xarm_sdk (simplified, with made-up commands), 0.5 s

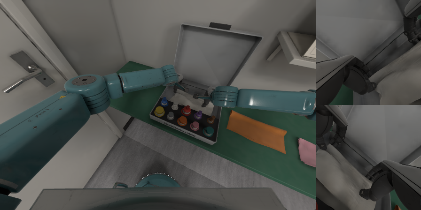R 527 -257 31, 10 3 -99, 89 -44 7, 30, tips 15 24 124, 21 69 125, 4 69 125. L 626 -116 32, 8 -8 -99, -90 43 -11, 20, tips 15 -29 124, 21 -64 125, 4 -64 125. Base. Camera 176 0 490, 59 0 -81, 0 -100 0
right.set_servo_cartesian([527.2, -257.1, 31.2, 175.7, -4.0, 63.9])
right.set_gripper_position(262)
right.move_thumb(15.1, 24.5, 124.4)
right.move_index(20.9, 69.1, 125.5)
right.move_middle(4.2, 69.1, 125.2)
left.set_servo_cartesian([626.1, -116.2, 32.5, -173.8, -1.9, -115.7])
left.set_gripper_position(179)
left.move_thumb(15.3, -29.0, 124.3)
left.move_index(21.1, -64.2, 125.1)
left.move_middle(4.2, -64.2, 125.2)
base.move(0.0, 0.0, 0.0)

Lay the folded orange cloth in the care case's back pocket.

right.set_servo_cartesian([541.3, -266.7, 34.5, 173.6, -4.0, 64.0])
right.move_thumb(15.1, 24.6, 124.4)
right.move_index(20.9, 69.5, 124.9)
left.set_servo_cartesian([628.6, -116.2, 34.1, -172.2, -2.0, -116.2])
left.set_gripper_position(183)
left.move_thumb(15.4, -28.4, 124.3)
left.move_index(21.1, -64.1, 125.1)
left.move_middle(4.2, -64.3, 125.2)
base.move(0.0, 0.2, 0.0)
